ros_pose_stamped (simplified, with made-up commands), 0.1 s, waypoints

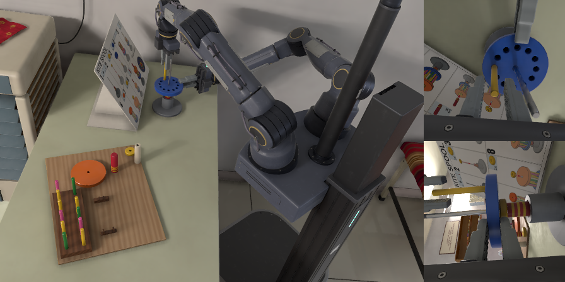R 577 110 110, 18 98 0, 1 0 -100, 14. L 624 159 189, -1 -1 -100, -98 18 1, 24. Base. Camera -441 1001 1100, 49 -54 -69, -64 -75 14
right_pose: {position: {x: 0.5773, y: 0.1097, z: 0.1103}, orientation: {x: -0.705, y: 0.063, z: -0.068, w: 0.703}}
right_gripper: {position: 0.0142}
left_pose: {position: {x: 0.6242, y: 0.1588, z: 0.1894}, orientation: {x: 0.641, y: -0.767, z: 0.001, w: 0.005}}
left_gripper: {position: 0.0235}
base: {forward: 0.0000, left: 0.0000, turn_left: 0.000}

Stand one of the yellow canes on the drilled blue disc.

right_pose: {position: {x: 0.5770, y: 0.1094, z: 0.1103}, orientation: {x: -0.705, y: 0.071, z: -0.066, w: 0.703}}
right_gripper: {position: 0.0002}
left_pose: {position: {x: 0.6239, y: 0.1588, z: 0.1901}, orientation: {x: 0.641, y: -0.767, z: 0.004, w: 0.000}}
left_gripper: {position: 0.0237}
